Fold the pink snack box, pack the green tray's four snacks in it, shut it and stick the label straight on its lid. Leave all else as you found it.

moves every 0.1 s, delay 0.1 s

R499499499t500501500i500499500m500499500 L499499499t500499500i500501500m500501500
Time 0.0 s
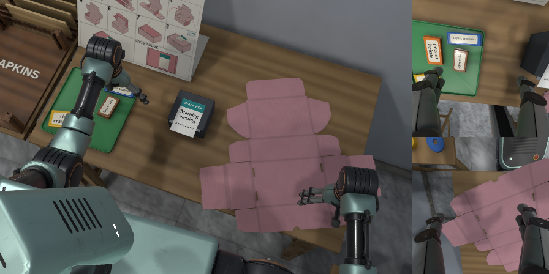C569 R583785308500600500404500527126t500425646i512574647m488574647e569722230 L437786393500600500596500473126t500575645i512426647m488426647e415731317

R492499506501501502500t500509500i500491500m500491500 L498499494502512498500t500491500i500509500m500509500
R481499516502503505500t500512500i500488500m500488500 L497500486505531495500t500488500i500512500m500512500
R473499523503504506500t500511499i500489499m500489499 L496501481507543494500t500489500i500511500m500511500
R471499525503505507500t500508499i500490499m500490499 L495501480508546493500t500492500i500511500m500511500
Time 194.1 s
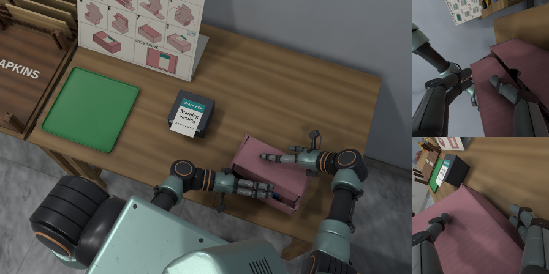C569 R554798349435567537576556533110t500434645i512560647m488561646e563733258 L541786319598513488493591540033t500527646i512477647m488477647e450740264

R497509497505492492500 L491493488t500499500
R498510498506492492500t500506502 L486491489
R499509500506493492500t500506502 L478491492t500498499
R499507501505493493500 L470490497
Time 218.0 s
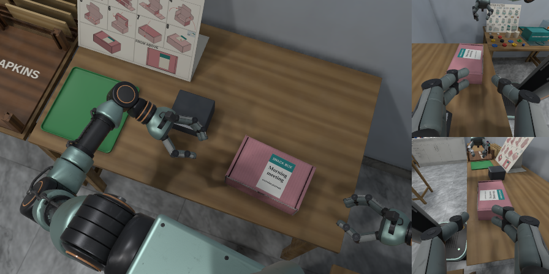C569 R590770300421547539544500590040t500471646i512528647m488528647e601740205 L493770347579547461456500410040t500529645i512472647m488472646e413732298

hold
hold
hold
hold
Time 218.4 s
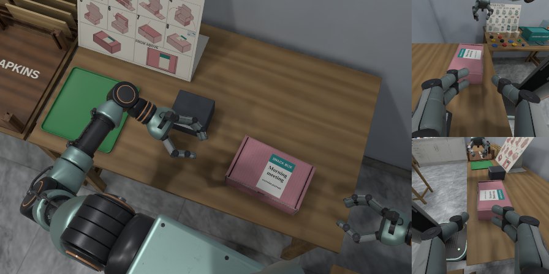C569 R590770300421547539544500590040t500471646i512528647m488528647e601740205 L493770347579547461456500410040t500529645i512472647m488472646e413732298

done
